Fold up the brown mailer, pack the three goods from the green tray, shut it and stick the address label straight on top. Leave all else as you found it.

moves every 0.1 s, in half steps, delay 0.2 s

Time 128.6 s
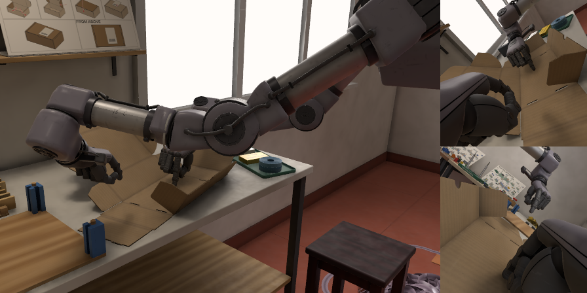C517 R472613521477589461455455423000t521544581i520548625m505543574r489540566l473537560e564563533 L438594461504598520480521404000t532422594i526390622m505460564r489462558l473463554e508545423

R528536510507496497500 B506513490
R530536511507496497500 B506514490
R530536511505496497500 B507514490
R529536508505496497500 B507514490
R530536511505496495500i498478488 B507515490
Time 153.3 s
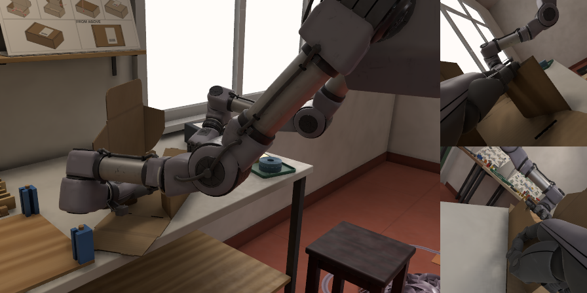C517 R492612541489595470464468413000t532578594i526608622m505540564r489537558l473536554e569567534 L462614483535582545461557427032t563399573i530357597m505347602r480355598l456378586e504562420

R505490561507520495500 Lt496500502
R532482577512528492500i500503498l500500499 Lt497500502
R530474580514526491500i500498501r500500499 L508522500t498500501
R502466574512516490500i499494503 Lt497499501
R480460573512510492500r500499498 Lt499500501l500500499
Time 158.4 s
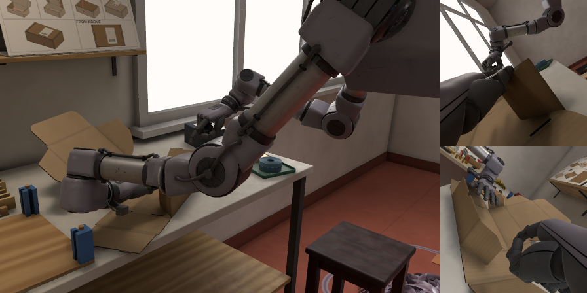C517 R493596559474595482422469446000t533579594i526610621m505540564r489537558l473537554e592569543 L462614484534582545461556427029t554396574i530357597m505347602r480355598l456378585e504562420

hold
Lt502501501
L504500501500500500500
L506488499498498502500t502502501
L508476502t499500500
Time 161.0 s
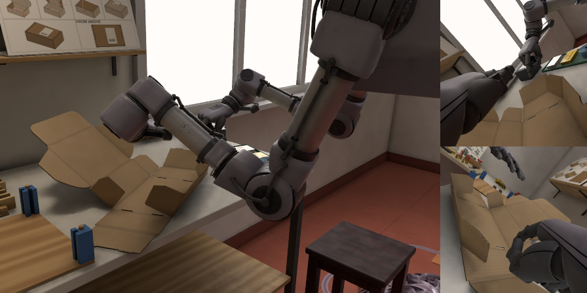C517 R493596559475595482422469446000t533579594i526610621m505540564r489537558l473537554e591569543 L462582488502592539493539408030t555396574i530357597m505347602r480355598l456378585e528573422

L500500500
Lt502502502i499506507m500504505
Lt502512509i496533525m500531521r502516513l501504505
Lt495526513i493565531m500583516r506562522l507533519
Lt483538511i492583518m500600475r508595494l515571507
Lt470545500i494559503m500570453r506581458l515575474
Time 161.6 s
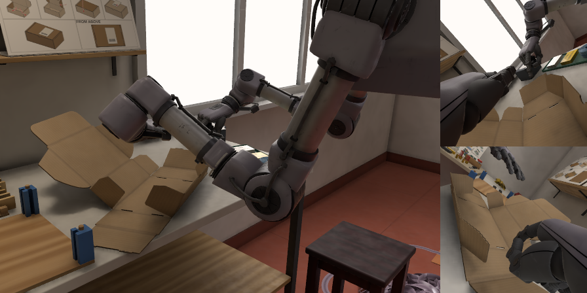C517 R493596559475595482422469446000t533579594i526610621m505540564r489537558l473537554e591569543 L462582488502592539493540408015t556402580i528377615m505368618r481366607l457381589e528573422

Lt474534495i497529497r502539449l509546457
Lt484520496i499507498l502514471
Lt493506495i500503499m500501494
R498500500 Lt496503498i500504499r500500497l500500496
R483498482503492497500 L499512506500502500500t497502498i500504499
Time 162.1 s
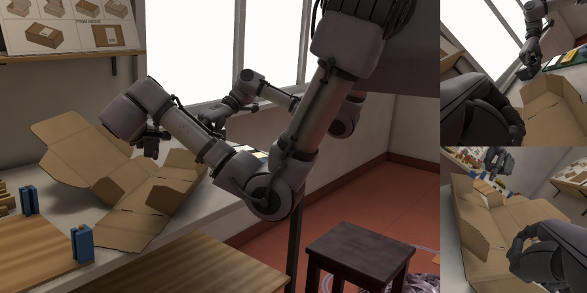C517 R493596559475595482422469446000t533579594i526610621m505540564r489537558l473537554e591569543 L462582488502592539493540408000t524453583i521448626m505456578r489460568l473463563e528573422

R461494461508480493500 L495528511500504500500t498502499
R448492450508476492500 L493536513500504500500
R446492449508474490500 L493538513500504500500
R448492450508474490500 L495538515500506500500
R448494448508476492500 L495538515
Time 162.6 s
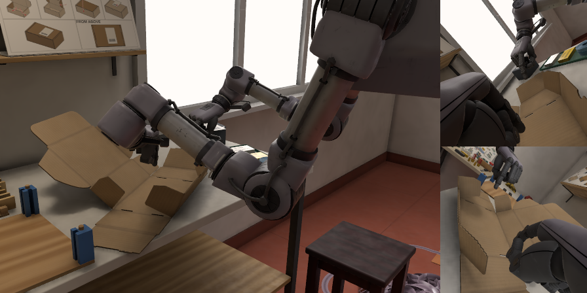C517 R485595551482597483429475434000t533579594i526610621m505540564r489537558l473537554e573569534 L462588490504592539491539409000t521456581i520453625m505457575r489460566l473463560e528573423

R460516450508484492500 L493544515500504500500
R479544456510494492500 L495552515502504500500
R491560459508498493500 L498556518502504500500
R492562461507500495500 L498556518502504500500
R493550476505500497500 L497546514
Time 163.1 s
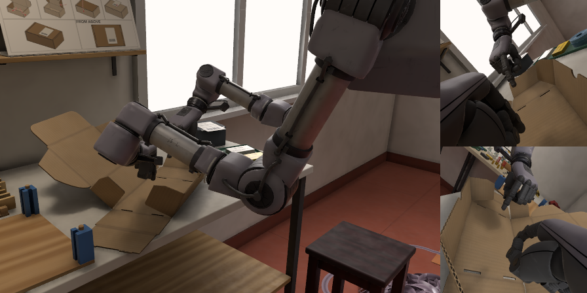C517 R476601538492599489438486423000t533579594i526610621m505540564r489537558l473537554e559566521 L460601495506592540487540409000t521456581i520453625m505457575r489460566l473463560e525571425

R498536491502500498500 L497536503
R502530500 L500530500500500500500
R502530500 L500530500
R500526502 L500528498
R500524502 L499530494
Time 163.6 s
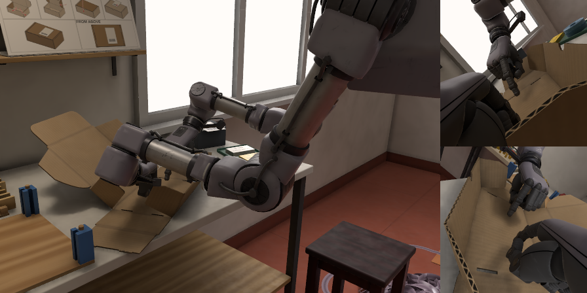C517 R475612534494599491438490422000t533579594i526610621m505540564r489537558l473537554e559566518 L460612497507591540485541410000t521456581i520453625m505457575r489460566l473463560e523571426

R502516502 L499532496
L501532496
R502508500
hold
R502506500 L502530500
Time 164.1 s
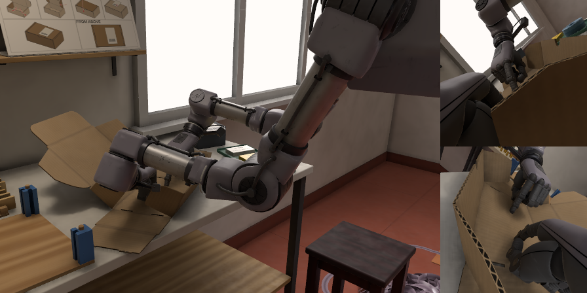C517 R475616534493599490438488422000t533579594i527612620m505540564r489537558l473537554e559566519 L459613497507590542485543411000t521456581i521451625m505457575r489460566l473463560e523570425

R505506507502506498500i500497502 L497530512496504501500i500503499
R506504518502512498500 L494530525495510503500
R507504526503514497500i499495502 L490532535497512503500i500503499
R508504530505514497500i499493503 L494532538498512502500
R512504529504514499500i499491503 L494532536496510501500
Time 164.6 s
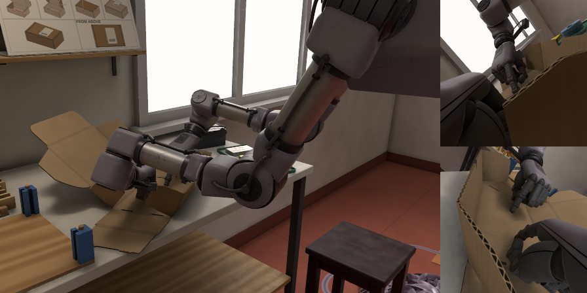C517 R475616536492599490435487425000t533579594i527615620m505540564r489537558l473537554e561567520 L458613500510591541480542412000t521456581i520454624m505457575r489460566l473463560e517567429

R514502528502514498500i499490504 L496534538498512502500
R514502530503516497500i499489504 L498534538497512503500
R514504530503514497500 L498534536497512503500i500497501
R513504523502510498500i499489504 L504534528500508502500
Ri499488504 Li500494502
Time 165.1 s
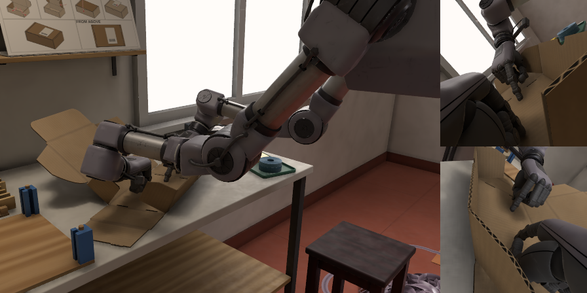C517 R476616543491599492425488435000t533579594i527614620m505540564r489537558l473537554e565569522 L454612509515591539468541415000t521457580i520460622m505457575r489460566l473463560e506557438

Ri499488504 Li501489505
Ri499488504 Li501486506
Ri499488504 Li501486506
R505508505503492497500 L510526492498498502500i501486506
R500510510503482497500 L509514479493498503500i501486505
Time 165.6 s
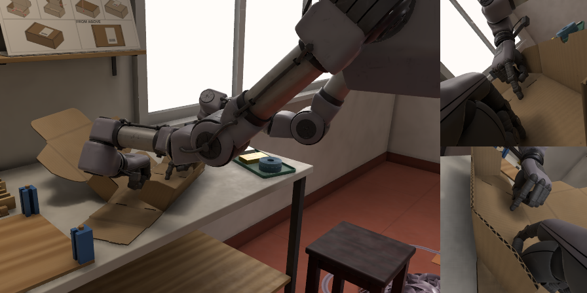C517 R476616544490599492423488437000t533579594i527611621m505540564r489537558l473537554e565569522 L453612511515591539467541415000t521456580i520460621m505457575r489460566l473463560e504555439

R495510511503478497500 L508510465489498504500i501488504
R496510509505478495500i499489504 L504506452487498505500i501492502
R494510509505478495500i499488504 L496506442484496507500
R492512508505478495500 L495506439482496506500i500502500
R497514505505486495500 L497516456487500503500i500504499
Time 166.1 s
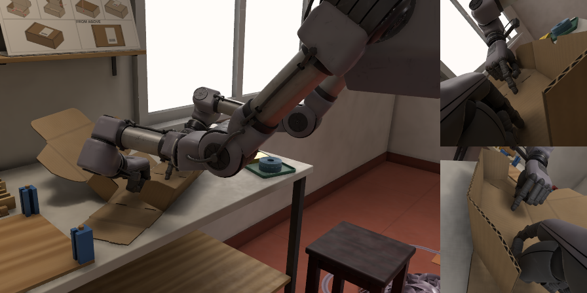C517 R474616546492599491436488425000t533579594i527612621m505540564r489537558l473537554e557563528 L453613502511595531467533411000t521456580i521444627m505457575r489460566l473463560e509561434

R503518503 L499532475i500506499
Ri499487504 L503534486496500501500i499512497
L506534489i499515496
Ri499486504 Li499516496
Li499516496
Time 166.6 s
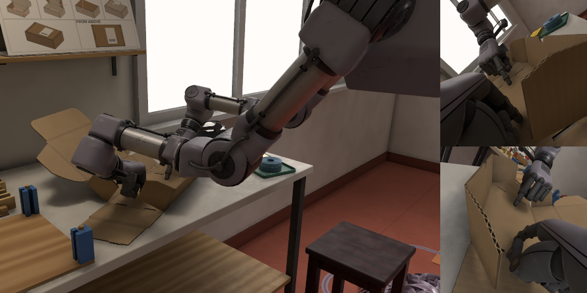C517 R473616547493599490443487419000t533579594i527613621m505540564r489537558l473537554e554560530 L452613496509596527467528410000t521456580i522438628m505457575r489460566l473463560e510562432

R506516499i498484505 Li499517495
R506518499 L503528484i498519495
Ri498483505 L505524487i498521494
R509518504 L503522495i498523493
R514518509i498481505 L500522500i498523492
R517516514 L498522508i498523492
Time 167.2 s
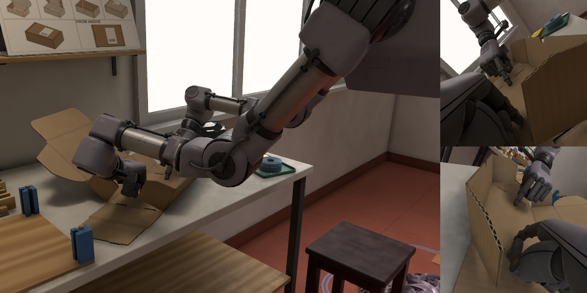C517 R473616547493599489443487419000t533579594i527613620m505540564r489537558l473537554e554560530 L452613497509596527468528410000t521456580i521442628m505457575r489460566l473463560e510562433

R520516519 L495524511i498522491
R522514521 L495524515
R524514522 L497526514i499518492
R524516520i498478506 L497526514i499514493
R522516519i498477507 L497526514
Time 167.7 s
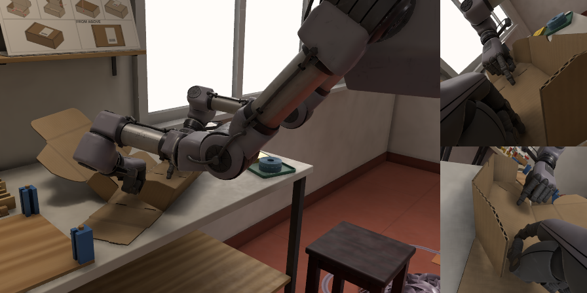C517 R475617550493599490442487419000t533579594i527615619m505540564r489537558l473537554e556561532 L451612501509596526467527409000t521456580i520458622m505457575r489460566l473463560e508558437

R519514514 L500526510i500506497
R518514512i497475507 Li500503498
Ri497474507 Li500501499
Ri497473507 Li500499500
Ri497473507 Li500499500
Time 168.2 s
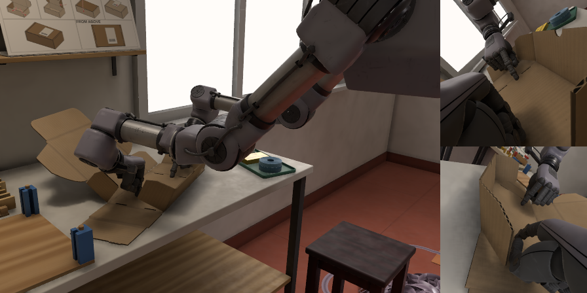C517 R476617552493599490442487420000t533579594i527616619m505540564r489537558l473537554e557561534 L449613503508597524468525409000t520458581i520463620m505457575r489460566l473463560e506557439

Ri497472507
L507528497i500499501
Ri497471507 L505530495i500497502
Ri497471507 L506532493i500495503
Ri497470507 L507532495i501492504
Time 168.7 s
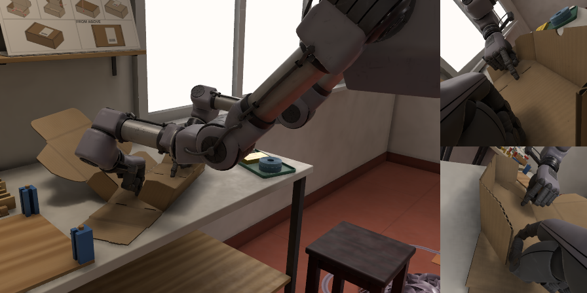C517 R477617552493599489442487420000t533579594i527614620m505540564r489537558l473537554e557561534 L450613504508597524468525409000t521457581i519466618m505457575r489460566l473463560e506556439

Ri497469506 Li501492504
Li501491504
Ri497469506 Li501489505
Ri497469506 Li501488505
L515532497i501487505
Ri497468506 L521530490i501486506
R516518512510500494500 L523530491i501485506
